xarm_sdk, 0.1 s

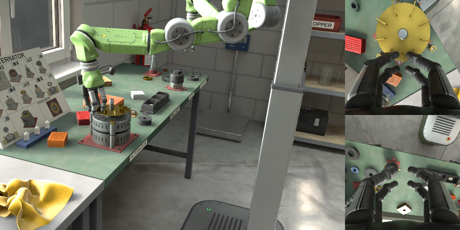R 398 -412 242, 0 0 -100, -24 97 0, 23, tips 18 -19 146, 18 20 147, -18 19 146, -18 -19 147. L 512 350 134, -9 -14 -99, -77 64 -2, 15, tips 19 15 146, 18 -15 146, -18 -15 146, -18 15 146. Base. Camera -118 1477 614, 27 -89 -36, -94 -32 8
right.set_servo_cartesian([397.7, -412.3, 241.5, -180.0, -0.2, -166.3])
right.set_gripper_position(155)
right.move_thumb(18.2, -19.4, 146.3)
right.move_index(18.4, 19.6, 146.5)
right.move_middle(-18.4, 19.0, 146.4)
right.move_ring(-18.4, -18.9, 146.6)
left.set_servo_cartesian([512.3, 350.3, 134.1, -178.8, -9.2, -129.8])
left.set_gripper_position(98)
left.move_thumb(18.9, 15.2, 146.4)
left.move_index(18.4, -15.4, 146.5)
left.move_middle(-18.4, -14.6, 146.1)
left.move_ring(-18.4, 14.8, 146.2)
base.move(0.0, 0.0, 0.0)

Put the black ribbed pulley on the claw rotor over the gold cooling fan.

right.set_servo_cartesian([397.5, -412.3, 241.6, -180.0, -0.2, -166.3])
right.set_gripper_position(157)
right.move_thumb(18.4, -19.8, 146.3)
right.move_index(18.4, 20.0, 146.9)
right.move_middle(-18.4, 18.4, 146.4)
right.move_ring(-18.4, -19.2, 146.7)
left.set_servo_cartesian([512.4, 350.3, 136.3, -178.9, -8.9, -129.8])
left.set_gripper_position(101)
left.move_thumb(18.9, 15.2, 146.2)
left.move_index(18.4, -15.6, 146.4)
left.move_middle(-18.4, -15.1, 146.2)
left.move_ring(-18.4, 15.4, 146.2)
base.move(0.2, -0.1, 0.0)
